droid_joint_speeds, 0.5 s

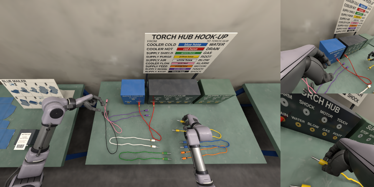R joints -20 14 112 6 -58 29, 373 -335 72, 0 16 -99, 95 -31 -5, 9, tips 14 34 125, 21 58 126, 5 56 125, -12 43 55, -28 40 51. L joints 0 42 122 77 -74 27, 422 243 279, -29 -63 -72, -95 27 14, 23, tips 15 -28 124, 22 -66 125, 5 -66 125, -11 -40 66, -27 -38 59. Torso joints 631. Base. Head 0 64. Camera 222 0 873, 44 0 -90, 0 -100 0

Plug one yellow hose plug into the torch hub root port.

[0.32, 0.16, -0.13, -0.01, -0.63, 0.83, 1.00, 0.000, -0.003, 0.000, 0.000, 0.003, 0.001, 0.000, 0.000, 0.000, 0.000, 0.000, 0.000, 0.000, 0.000, 0.000, 0.00, 0.00, 0.00, 0.00, 0.00, 0.00, 0.76, 0.000, 0.000, 0.000, 0.000, 0.000, 0.000, 0.000, 0.000, 0.000, 0.000, 0.000, 0.000, 0.000, 0.000, 0.000, 0.000, 0.000, 0.000, 0.000, 0.00, 0.00]
